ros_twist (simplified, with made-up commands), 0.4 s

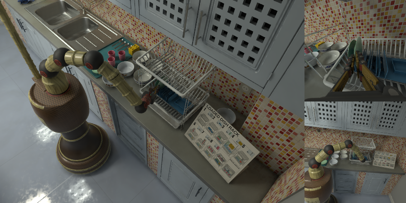R 550 -514 156, 89 35 -30, 34 -94 -10, 4. Base. Camera -260 -1282 1424, 43 44 -79, 71 -70 0

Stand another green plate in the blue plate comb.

twist: {linear: {x: 0.058, y: 0.005, z: -0.041}, angular: {x: -0.07, y: -0.01, z: 0.01}}
gripper: {position: 0.000}
cmd_vel: {linear: {x: 0.000, y: 0.000}, angular: {z: 0.000}}
